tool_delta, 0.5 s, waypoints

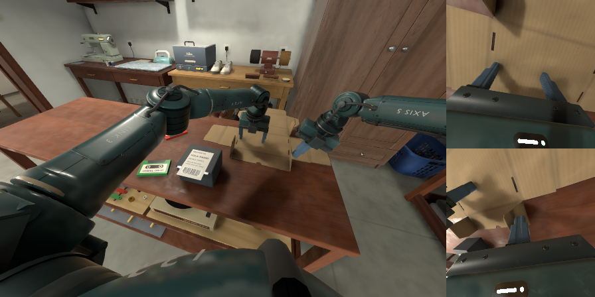R 259 359 384, -30 94 15, 86 33 -39, 0. L 128 399 527, 6 98 20, 95 0 -30, 87. Base. Head 17 41. Camera 415, 0 66 75, 100 0 0

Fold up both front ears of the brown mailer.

R496482552473503499500 L496500516502499500501 B499500500 E497496
